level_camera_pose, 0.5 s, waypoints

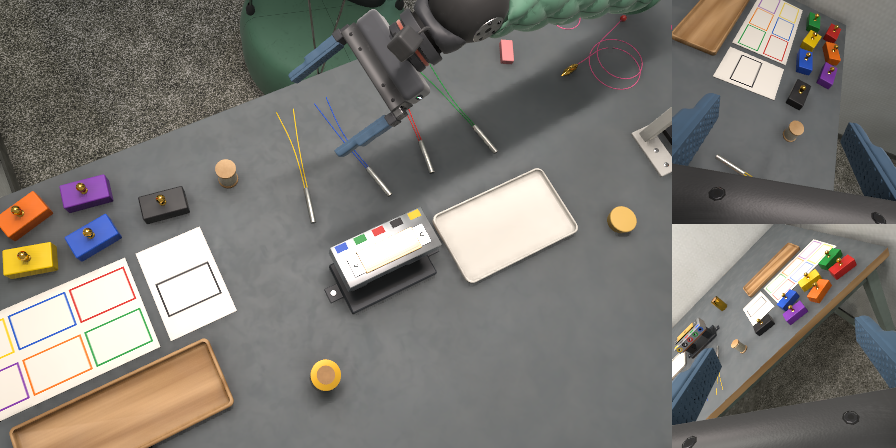R -449 595 671, 18 37 -91, -93 37 -4, 110. L 28 630 355, -75 53 -39, -53 -13 84, 100. Camera 882, 7 95 31, 100 -7 0
R388649418518537409407537496110 L507658339425553461447487584100

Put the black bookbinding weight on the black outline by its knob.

R387649418518536409407537496110 L474675336438569463448499585084
